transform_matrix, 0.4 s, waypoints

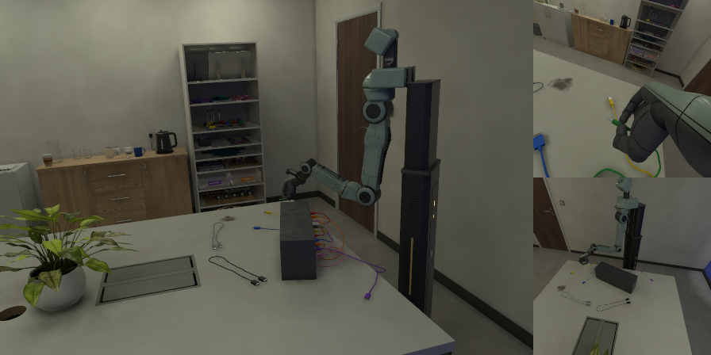R 597 -24 871, 24 27 -93, 72 -70 -1, 0, tips 23 43 129, 25 65 131, 8 54 75, -13 52 67. Base. Camera -472 1823 1574, 52 -81 -26, -85 -53 -5
matrix: 0.652 0.718 0.243 0.597 0.667 -0.696 0.265 -0.024 0.360 -0.011 -0.933 0.871; gripper: 0.000; thumb: 0.023 0.043 0.129; index: 0.025 0.065 0.131; middle: 0.008 0.054 0.075; ring: -0.013 0.052 0.067
base: 0.000 0.000 0.000

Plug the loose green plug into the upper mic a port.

matrix: 0.652 0.718 0.243 0.597 0.667 -0.696 0.265 -0.024 0.360 -0.011 -0.933 0.973; thumb: 0.024 0.049 0.126; index: 0.026 0.058 0.128
